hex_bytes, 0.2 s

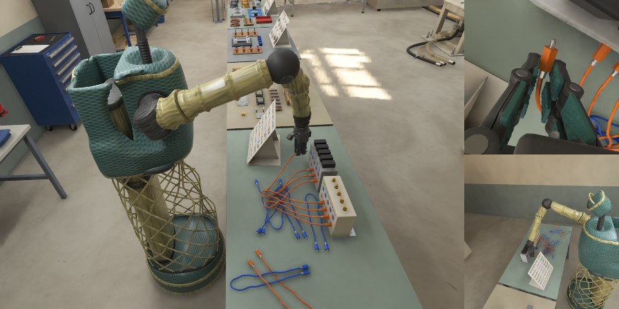R 319 1018 1209, 6 100 1, 19 0 -98, 15. Base. Camera 1141, -3 65 76, 100 5 0

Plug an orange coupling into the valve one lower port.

8367C49777D480A988FF8800800800
